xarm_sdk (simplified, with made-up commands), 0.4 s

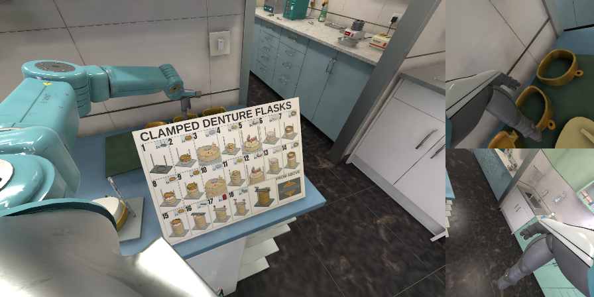R 251 -468 434, 0 0 -100, 100 1 0, 96, tips 15 -12 123, 21 106 124, 4 106 125. L 528 603 71, 0 -1 -100, -74 -67 0, 96, tips 15 13 123, 24 -106 124, 7 -106 126. Base. Head 40 44. Camera 109 53 526, 55 46 -70, 64 -77 0
right.set_servo_cartesian([251.1, -467.6, 434.0, 180.0, 0.0, 90.5])
right.set_gripper_position(850)
right.move_thumb(15.0, -12.0, 123.1)
right.move_index(21.2, 105.6, 124.2)
right.move_middle(4.1, 106.3, 125.3)
left.set_servo_cartesian([527.9, 602.6, 70.8, 179.9, -0.3, -47.7])
left.set_gripper_position(850)
left.move_thumb(15.3, 12.5, 122.9)
left.move_index(23.8, -105.6, 124.3)
left.move_middle(6.6, -105.8, 125.7)
base.move(0.0, 0.0, 0.0)
head.move(40.1, 44.1)

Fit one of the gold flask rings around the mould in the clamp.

right.set_servo_cartesian([251.2, -467.7, 433.9, 180.0, 0.0, 90.5])
left.set_servo_cartesian([527.4, 601.2, 57.8, 180.0, 0.2, -48.2])
left.move_thumb(15.2, 12.7, 123.4)
left.move_index(23.7, -105.5, 124.4)
left.move_middle(6.5, -106.1, 125.7)
base.move(0.1, 0.0, 0.0)
